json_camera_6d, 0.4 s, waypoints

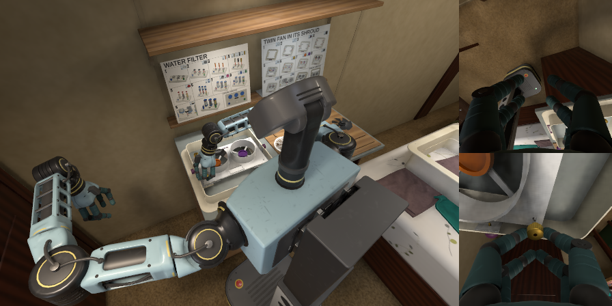R -117 102 940, -24 80 55, 54 58 -61, 18, tips 18 -17 131, 19 17 131, -19 6 127, -19 -6 127. L -434 197 752, 23 66 71, -10 -71 70, 33, tips 18 25 131, 19 -25 131, -19 -25 131, -19 25 131. Base. Camera 828, -6 -69 -72
{"right": {"position": [-0.117, 0.102, 0.940], "rotation": [0.806, -0.158, 0.571, 0.543, 0.581, -0.606], "gripper": 0.018, "thumb": [0.018, -0.017, 0.131], "index": [0.019, 0.017, 0.131], "middle": [-0.019, 0.006, 0.127], "ring": [-0.019, -0.006, 0.127]}, "left": {"position": [-0.434, 0.197, 0.752], "rotation": [-0.967, 0.232, 0.102, -0.097, -0.711, 0.697], "gripper": 0.033, "thumb": [0.018, 0.025, 0.131], "index": [0.019, -0.025, 0.131], "middle": [-0.019, -0.025, 0.131], "ring": [-0.019, 0.025, 0.131]}, "base": [0.000, 0.000, 0.000]}

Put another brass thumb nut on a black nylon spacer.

{"right": {"position": [-0.117, 0.106, 0.946], "rotation": [0.806, -0.158, 0.571, 0.543, 0.581, -0.606], "gripper": 0.003, "thumb": [0.018, -0.007, 0.128], "index": [0.019, -0.001, 0.124], "middle": [-0.019, 0.002, 0.125], "ring": [-0.019, -0.002, 0.125]}, "left": {"position": [-0.434, 0.197, 0.752], "rotation": [-0.968, 0.231, 0.101, -0.097, -0.711, 0.697], "gripper": 0.033, "thumb": [0.018, 0.025, 0.131], "index": [0.019, -0.025, 0.131], "middle": [-0.019, -0.025, 0.131], "ring": [-0.019, 0.025, 0.131]}, "base": [0.000, 0.000, 0.000]}
